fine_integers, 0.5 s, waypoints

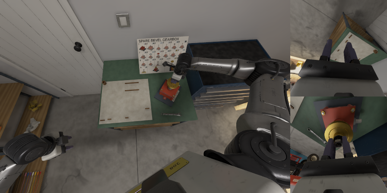R 432 -381 1042, 0 0 -100, 59 -81 0, 23. L 360 330 1098, 0 0 -100, 100 -4 0, 36. Base. Head -28 68. Camera 210 -27 1628, 33 -18 -93, -47 -88 0
43174,-38091,104174,-29846,-9770,-33,2270,35983,33009,109816,22702,21710,-41,3585,0,0,0,-4949,11876

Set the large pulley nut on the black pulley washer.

43176,-38055,103628,-29910,-9579,-49,1284,36018,32990,109791,22701,21710,-40,3585,4,4,-1,-4922,11876
